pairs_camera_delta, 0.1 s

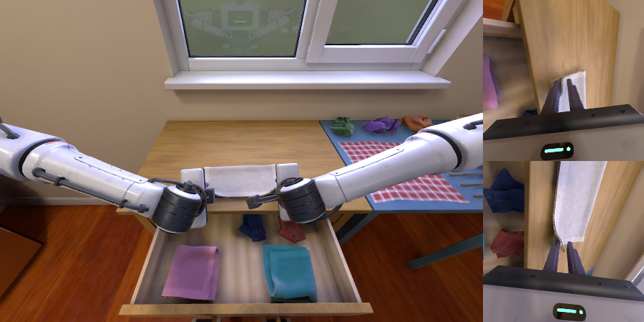R 124 78 542, 8 4 100, -6 -100 5, 18. L -116 91 528, -5 6 100, -7 -100 5, 19. Base. Head 0 45. Camera 1289, 0 -71 -71

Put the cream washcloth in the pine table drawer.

R: position x=+0 y=+4 z=-5 rotation rx=+0.1 ry=+0.0 rz=+0.0 | L: position x=+1 y=+3 z=-5 | base forward=+0 left=+0 turn_left=+0.0
